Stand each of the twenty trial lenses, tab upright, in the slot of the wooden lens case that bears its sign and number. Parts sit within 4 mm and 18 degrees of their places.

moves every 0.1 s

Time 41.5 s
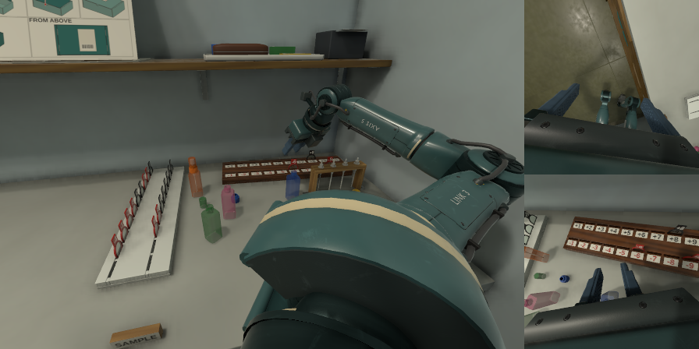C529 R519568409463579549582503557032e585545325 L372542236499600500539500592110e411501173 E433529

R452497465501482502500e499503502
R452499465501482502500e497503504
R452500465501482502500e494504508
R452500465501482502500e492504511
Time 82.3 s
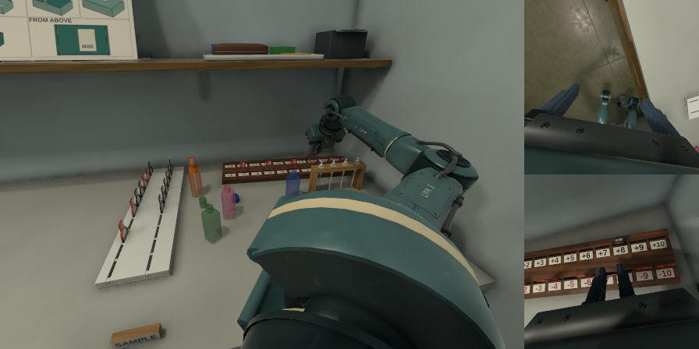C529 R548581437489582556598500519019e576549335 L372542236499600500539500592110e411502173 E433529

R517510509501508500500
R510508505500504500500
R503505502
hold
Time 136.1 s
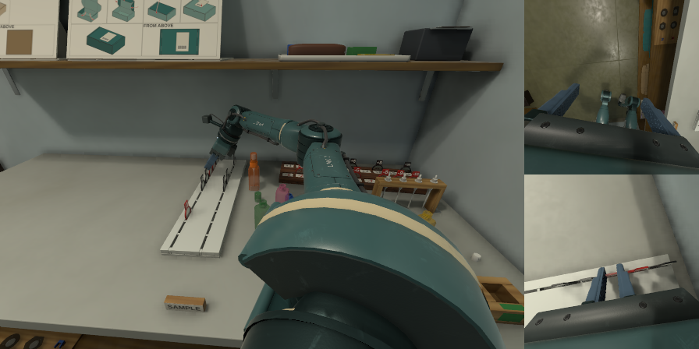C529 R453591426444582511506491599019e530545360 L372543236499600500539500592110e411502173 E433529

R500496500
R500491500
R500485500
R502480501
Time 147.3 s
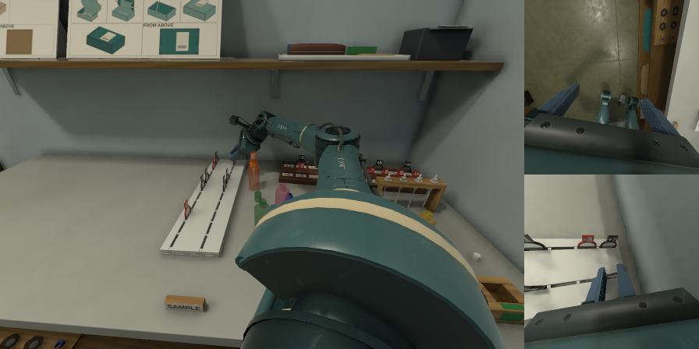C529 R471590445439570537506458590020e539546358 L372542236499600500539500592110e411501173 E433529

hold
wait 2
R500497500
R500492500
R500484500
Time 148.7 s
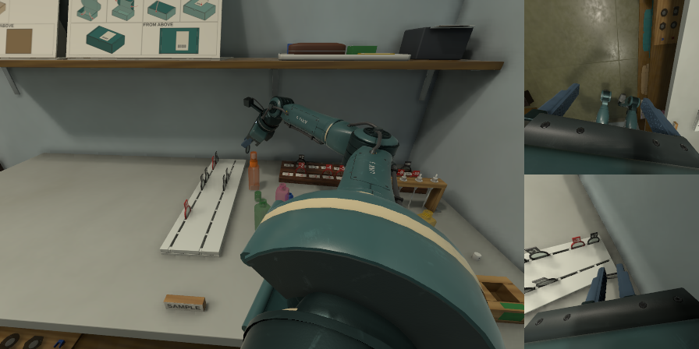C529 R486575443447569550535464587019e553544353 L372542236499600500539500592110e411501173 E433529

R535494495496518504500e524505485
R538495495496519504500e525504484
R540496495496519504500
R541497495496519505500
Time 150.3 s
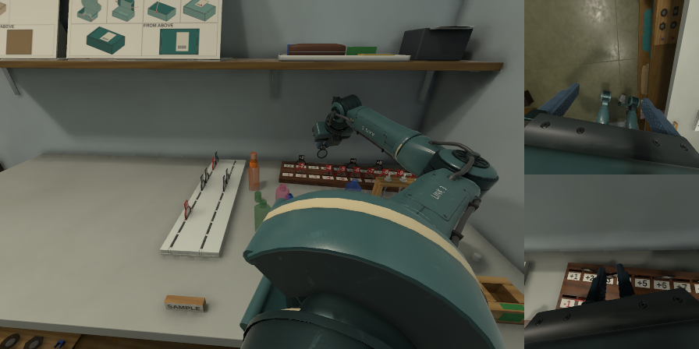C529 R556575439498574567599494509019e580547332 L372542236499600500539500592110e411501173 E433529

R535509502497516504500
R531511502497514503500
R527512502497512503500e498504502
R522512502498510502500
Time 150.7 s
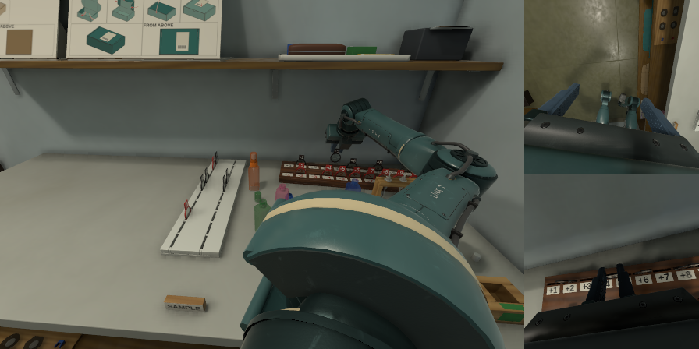C529 R569580440507577563599499490019e580547332 L372542236499600500539500592110e411501173 E433529

R517512501499508502500
R510509500
R504505500
R500502500
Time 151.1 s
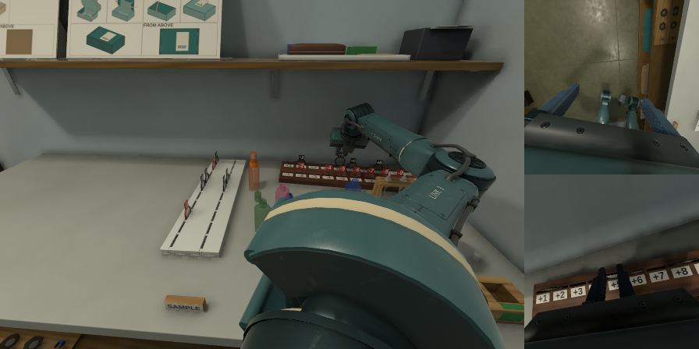C529 R572583440510578562599500484019e580548332 L372542236499600500539500592110e411501173 E433529

hold
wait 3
R499502501
R499504501
R500505501
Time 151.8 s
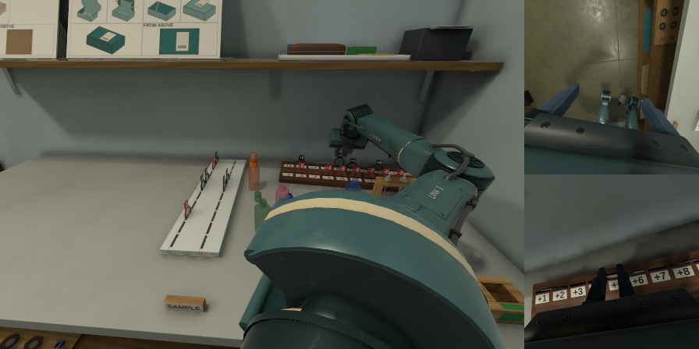C529 R572584440510578562599500485019e579548332 L372542236499600500539500592110e411501173 E433529

R500505500
R500505500
R500505500
R500505500
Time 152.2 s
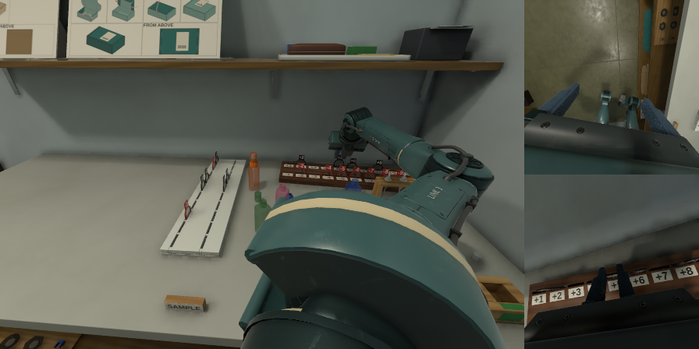C529 R572586440510578562599500485019e579549332 L372542236499600500539500592110e411501173 E433529

R500505500
R500505500
R500504500
hold
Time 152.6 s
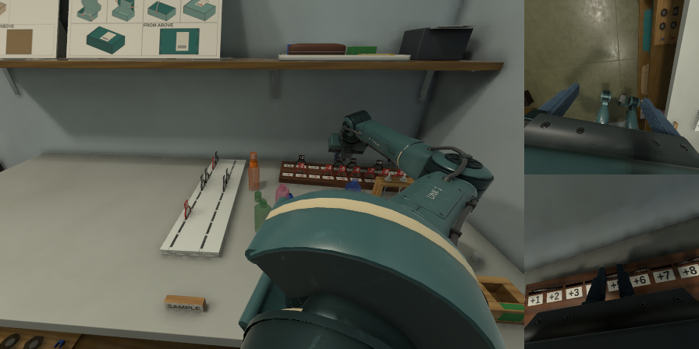C529 R572588440510578562599500485019e579549332 L372542236499600500539500592110e411501173 E433529

R500501500
hold
hold
R500500500500500500510
R500500500500500500509
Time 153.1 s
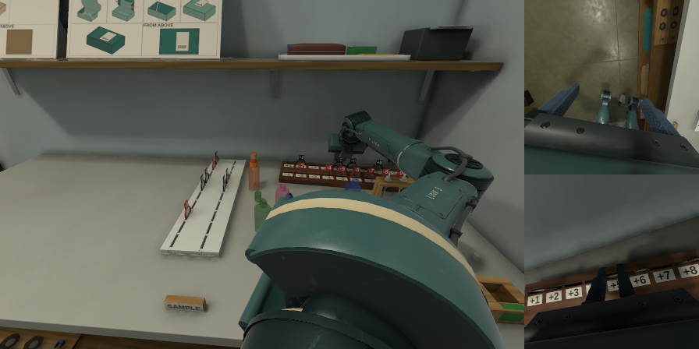C529 R572588440510578562599500485020e580549332 L372542236499600500539500592110e411501173 E433529

hold
hold
hold
hold
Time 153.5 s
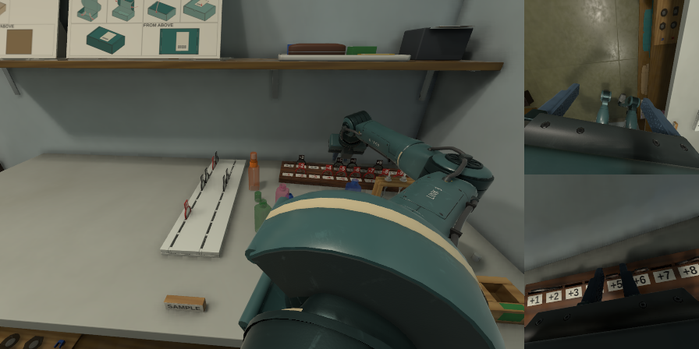C529 R572588440510578562599500485028e580549332 L372542236499600500539500592110e411501173 E433529

R500489500500500500504
R499479499500499500506
R493476493499496499500
R486480487499492498500e506499492
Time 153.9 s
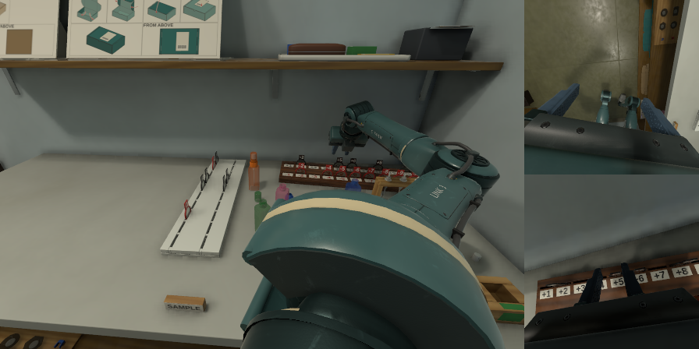C529 R570580439508578562599499489034e580547331 L372542236499600500539500592110e411501173 E433529

R478484481499488497500
R472488476498485496500
R466490472498483496500
R462491470498481496500e508500488
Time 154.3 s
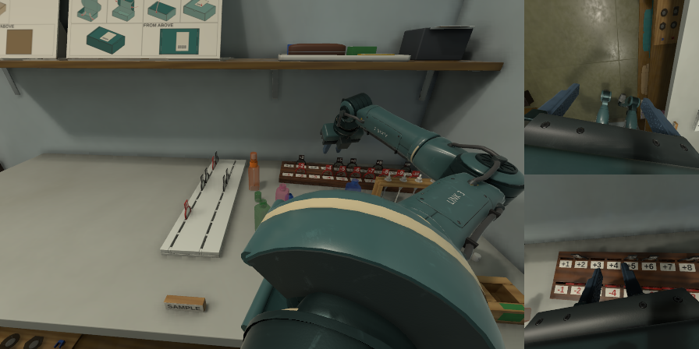C529 R557575428499579561599493511034e584546326 L372542236499600500539500592110e411501173 E433529

R459492469498481496500e507500489
R456493468498481496500e504500493
R453494467497480496500e503500495
R452496467497480496500
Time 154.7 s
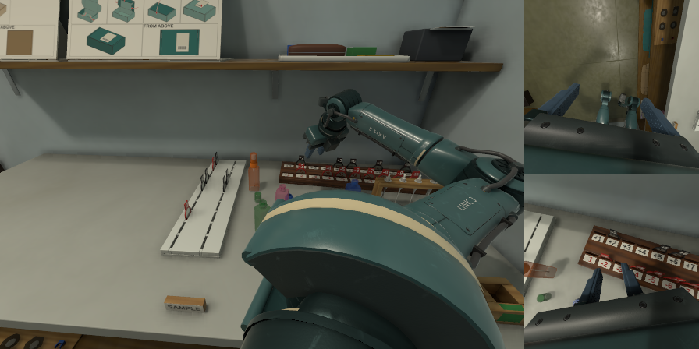C529 R539573414487582556592488538034e586547322 L372543236499600500539500592110e411501173 E433529

R451499468497481496500
R450500469498481496500
R450501471498481496500e494499510
R450503473498481496500e491500515
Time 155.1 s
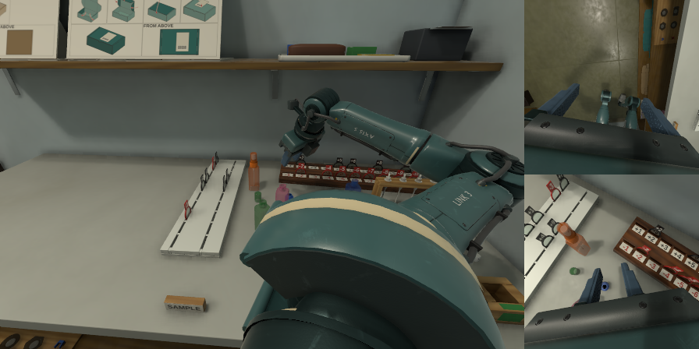C529 R521573403479584550579484559034e585545324 L372543236499600500539500592110e411501173 E433529

R450504477498481496500e487499519
R451505480497481496500e484497522
R453506484497481496500e480497525
R454507490498481496500e477499527
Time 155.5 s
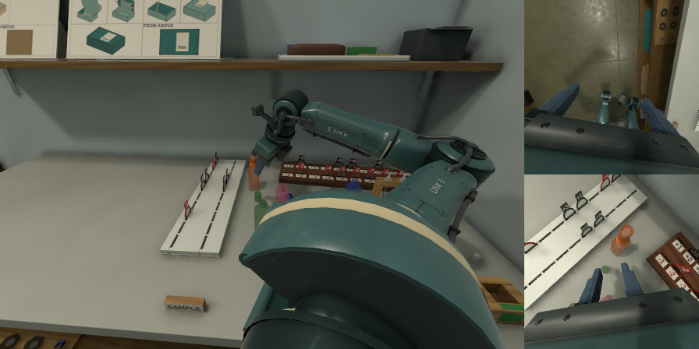C529 R497575393471588539555482581034e578544333 L372543236499600500539500592110e411501173 E433529

R456508497498481496500
R458508503498481496500
R462509508498481496500
R465509512498481496500
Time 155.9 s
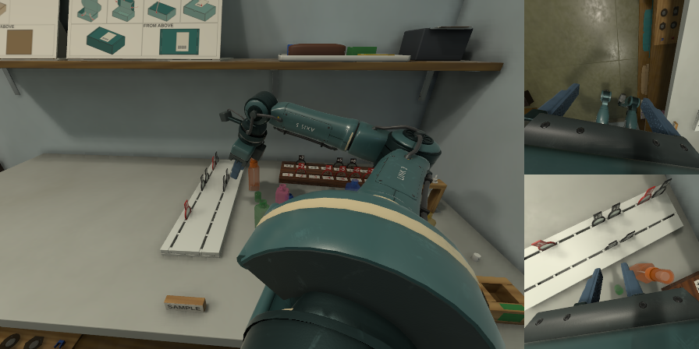C529 R480579395467591527530483594034e566543345 L372543236499600500539500592110e411501173 E433529

R470509516498482496500
R474508517499484497500
R480508515499488498500
R486507512499492498500
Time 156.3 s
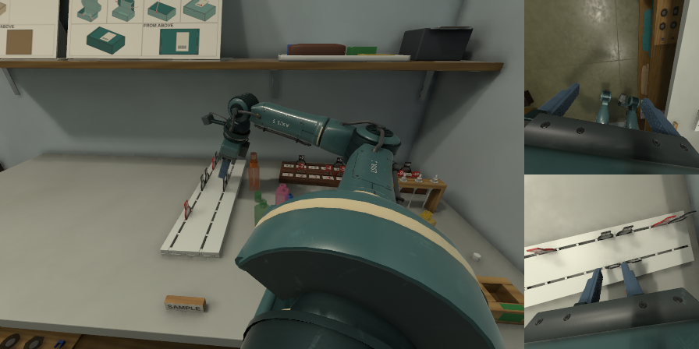C529 R471583400467593518510484598034e554543353 L372543236499600500539500592110e411501173 E433529

R493506507
R498504503
hold
hold
R500500500
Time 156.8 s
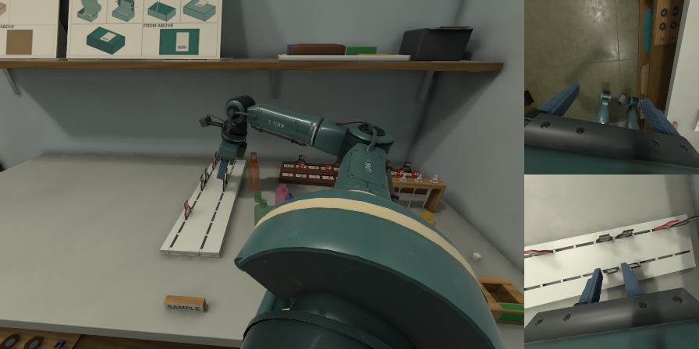C529 R469585402467593517507485599034e551544354 L372543236499600500539500592110e411501173 E433529

hold
R500501500
R500508501
R501515501500499500495
R501515501
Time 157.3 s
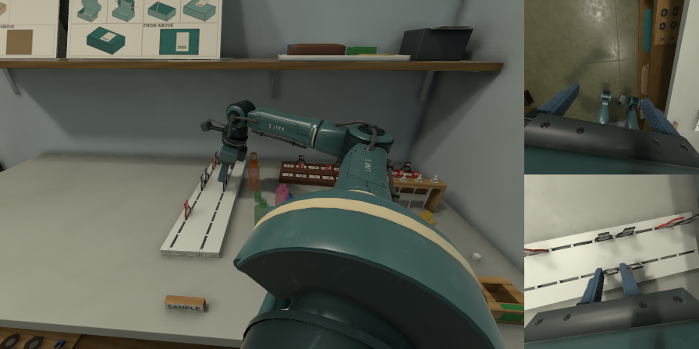C529 R469588402467593517506485599029e551544354 L372543236499600500539500592110e411501173 E433529

R500511500500500500497
R500506498
R500502496
hold
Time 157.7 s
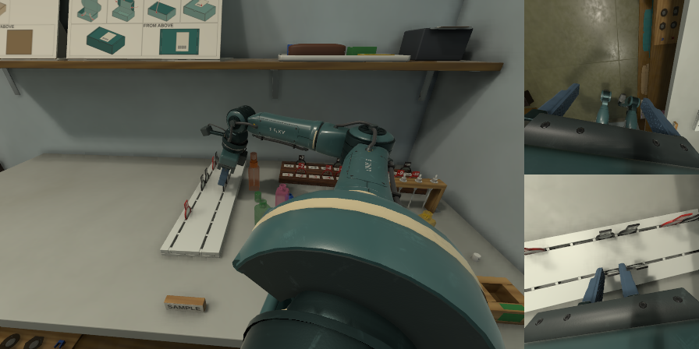C529 R469591401467593517506485599026e552544354 L372543236499600500539500592110e411501173 E433529

hold
hold
R500500500500500500490
hold
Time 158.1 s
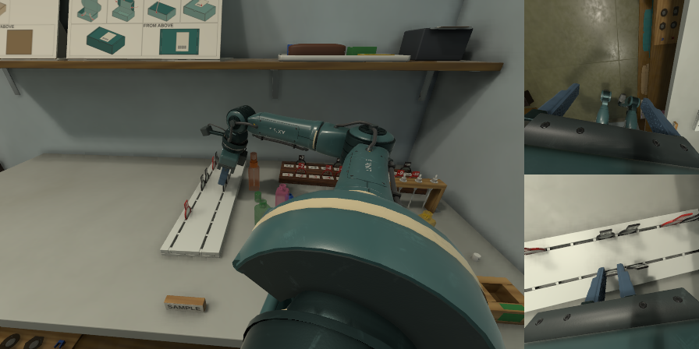C529 R469591401467593517506485599020e552544354 L372543236499600500539500592110e411501173 E433529

hold
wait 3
R500496500
R500491500
R500485500
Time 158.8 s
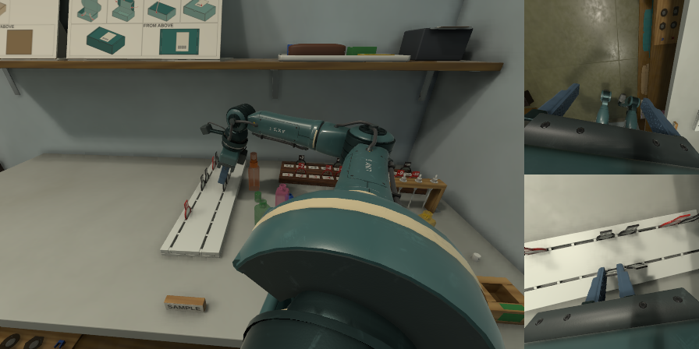C529 R469589401467593517506485599019e552544354 L372543236499600500539500592110e411501173 E433529

R501481499
R505481495500503500500
R511484491500507500500
R517489487500510501500
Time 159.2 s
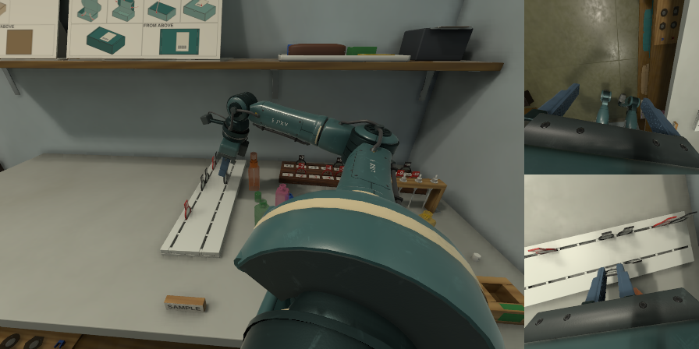C529 R471582399468593518511484598019e554543353 L372543236499600500539500592110e411501173 E433529

R521492485500512501500e522502489
R526495485499514500500
R529496486499515500500
R532498489499517501500
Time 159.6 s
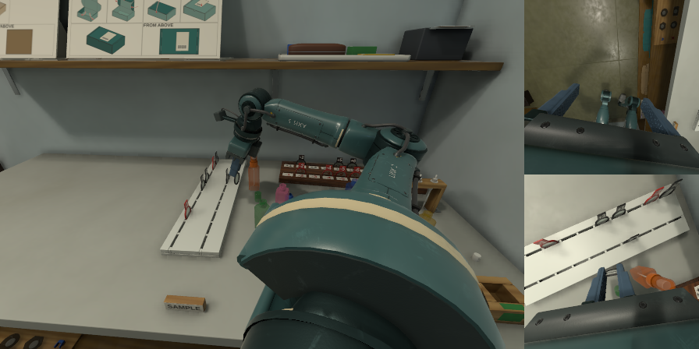C529 R480579394471593523527485595019e564543347 L372542236499600500539500592110e411501173 E433529

R535500492499518501500
R538501497499518500500
R539502501499519500500e521503481
R540503506499519501500e520503480
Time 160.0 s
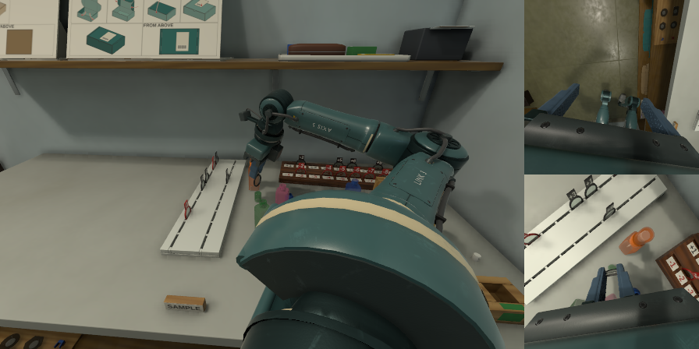C529 R498579392478593530554486583019e574543338 L372542236499600500539500592110e411501173 E433529

R541504511499519501500e517502482
R542504516499519500500
R541505519499520500500
R541505522499520501500
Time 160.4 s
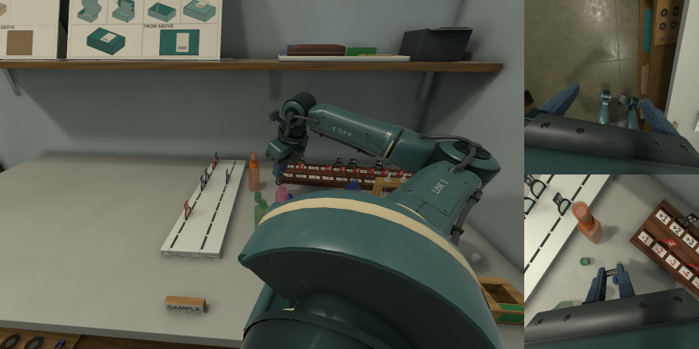C529 R515581398486593534576487564019e580544332 L372543236499600500539500592110e411501173 E433529

R541505525499519501500
R540504528499519500500
R538504531499519500500e497501504
R536503533500519500500e493502509
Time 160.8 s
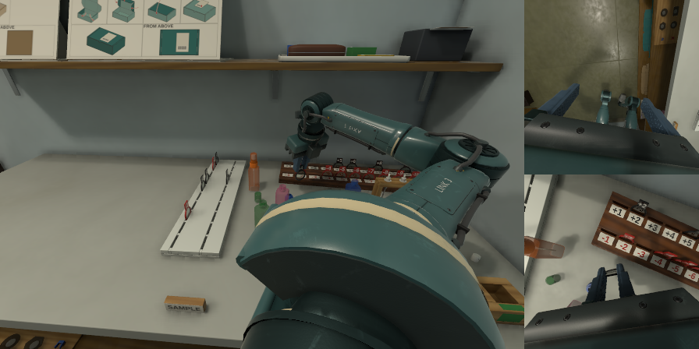C529 R532582410495593536591489541019e580543331 L372543236499600500539500592110e411501173 E433529

R534502535500519500500e490500512
R531500537500518500500e485497517
R529499538499518501500e481498520
R527499537499518501500e477500523
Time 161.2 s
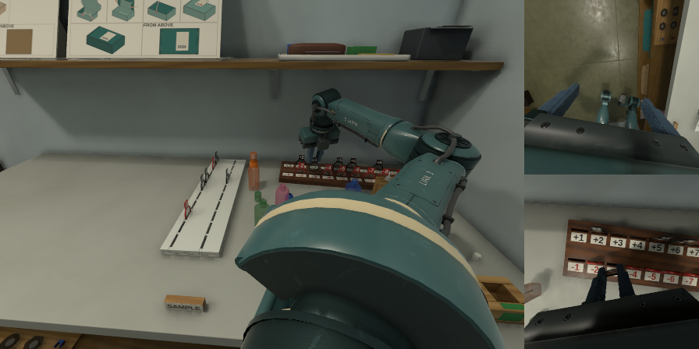C529 R545582425504594535598491515019e574542338 L372542236499600500539500592110e411501173 E433529

R526499534500517500500
R524499529500515500500
R522499525500514500500
R518501520501511500500
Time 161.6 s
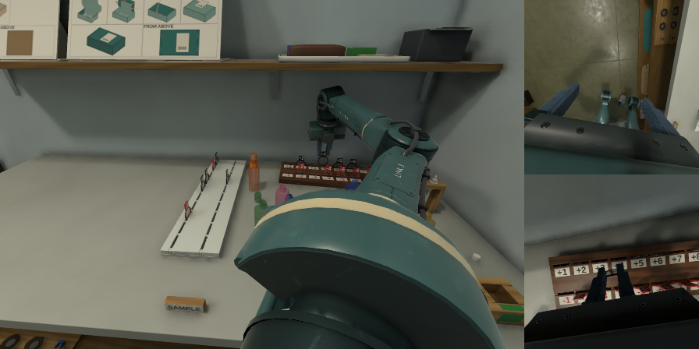C529 R556583438511594532599492492019e564542347 L372543236499600500539500592110e411501173 E433529

R515503515501508499500
R509503508
R502503503
R499502500500500500500
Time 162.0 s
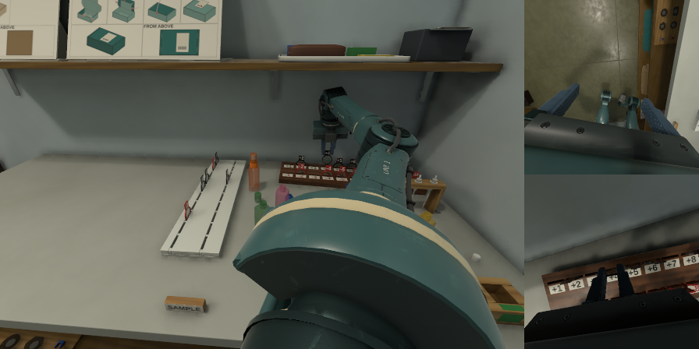C529 R560584442514594532598491485019e559542350 L372543236499600500539500592110e411501173 E433529

hold
R500500500
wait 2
R500502500
R499504499
